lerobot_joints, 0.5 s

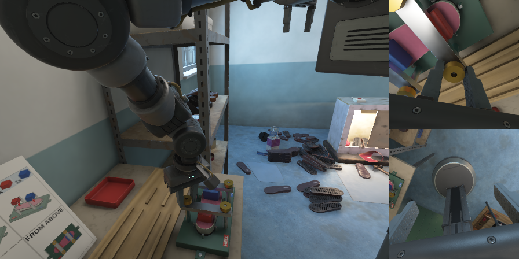R joints 154 7 -129 125 -32 39 -154, 377 -88 537, 0 0 -100, 0 -100 0, 110. L joints 32 82 -88 122 -30 -36 -72, 253 466 102, 17 1 -99, 0 100 1, 29. Torso joints 942. Base. Camera -138 632 488, 82 -43 -38, -48 -87 -6
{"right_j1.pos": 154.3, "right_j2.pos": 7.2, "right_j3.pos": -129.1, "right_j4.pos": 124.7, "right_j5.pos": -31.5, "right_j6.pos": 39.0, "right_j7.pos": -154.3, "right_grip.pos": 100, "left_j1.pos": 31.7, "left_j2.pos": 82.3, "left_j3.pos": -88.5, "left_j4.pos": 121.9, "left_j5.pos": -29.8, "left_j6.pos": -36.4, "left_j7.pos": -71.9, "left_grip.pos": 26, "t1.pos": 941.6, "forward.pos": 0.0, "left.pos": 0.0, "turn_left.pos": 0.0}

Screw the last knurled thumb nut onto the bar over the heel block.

{"right_j1.pos": 154.4, "right_j2.pos": 7.3, "right_j3.pos": -129.1, "right_j4.pos": 124.9, "right_j5.pos": -31.5, "right_j6.pos": 38.9, "right_j7.pos": -154.3, "right_grip.pos": 100, "left_j1.pos": 33.1, "left_j2.pos": 83.5, "left_j3.pos": -86.3, "left_j4.pos": 116.7, "left_j5.pos": -34.2, "left_j6.pos": -20.0, "left_j7.pos": -139.7, "left_grip.pos": 17, "t1.pos": 941.7, "forward.pos": 0.0, "left.pos": 0.0, "turn_left.pos": 0.0}
